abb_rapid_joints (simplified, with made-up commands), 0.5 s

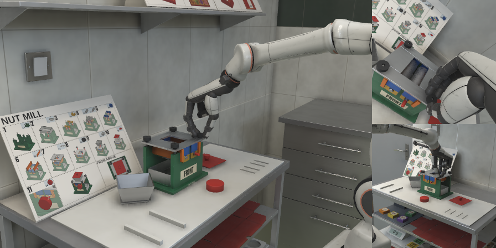R joints 1 -2 107 3 43 -33, 629 47 170, 4 1 -100, 98 22 4, 13, tips 15 50 176, 34 82 177, 9 86 178, -14 60 80, -31 60 73. Torso joints 408. Base. Camera -191 907 530, 69 -67 -27, -69 -72 2
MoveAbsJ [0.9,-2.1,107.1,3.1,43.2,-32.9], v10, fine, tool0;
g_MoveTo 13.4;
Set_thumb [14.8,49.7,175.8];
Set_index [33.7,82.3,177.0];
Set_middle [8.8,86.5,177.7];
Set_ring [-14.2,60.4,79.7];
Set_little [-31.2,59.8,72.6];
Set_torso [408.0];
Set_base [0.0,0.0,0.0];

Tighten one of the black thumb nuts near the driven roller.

MoveAbsJ [-3.6,-3.4,108.4,-15.4,41.6,-3.5], v150, fine, tool0;
g_MoveTo 0.0;
Set_thumb [32.2,86.4,161.0];
Set_index [30.0,66.6,170.7];
Set_middle [7.4,64.0,167.6];
Set_ring [-14.3,60.5,79.1];
Set_little [-30.6,59.7,72.6];
